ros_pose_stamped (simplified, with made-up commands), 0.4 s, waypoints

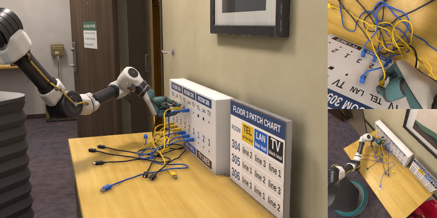R 565 -479 163, 42 -90 -7, -4 6 -100, 1, tips 16 35 123, 16 56 125, 6 45 63, -10 43 56, -22 42 51. Base. Camera -933 -1306 496, 84 50 -19, 51 -86 -2
pose: {position: {x: 0.5646, y: -0.4786, z: 0.1633}, orientation: {x: -0.162, y: 0.714, z: -0.665, w: 0.147}}
gripper: {position: 0.0007}
thumb: {thumb_x: 0.0158, thumb_y: 0.0348, thumb_z: 0.1234}
index: {index_x: 0.0162, index_y: 0.0562, index_z: 0.1252}
middle: {middle_x: 0.0063, middle_y: 0.0448, middle_z: 0.0629}
ring: {ring_x: -0.0100, ring_y: 0.0431, ring_z: 0.0559}
little: {little_x: -0.0219, little_y: 0.0419, little_z: 0.0509}
base: {forward: 0.0000, left: 0.0000, turn_left: 0.000}

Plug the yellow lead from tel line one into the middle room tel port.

pose: {position: {x: 0.5684, y: -0.4839, z: 0.1638}, orientation: {x: -0.161, y: 0.715, z: -0.665, w: 0.146}}
gripper: {position: 0.0005}
thumb: {thumb_x: 0.0179, thumb_y: 0.0607, thumb_z: 0.1124}
index: {index_x: 0.0215, index_y: 0.0292, index_z: 0.1112}
middle: {middle_x: 0.0063, middle_y: 0.0446, middle_z: 0.0626}
ring: {ring_x: -0.0101, ring_y: 0.0433, ring_z: 0.0557}
little: {little_x: -0.0215, little_y: 0.0419, little_z: 0.0510}
base: {forward: 0.0001, left: -0.0001, turn_left: 0.000}
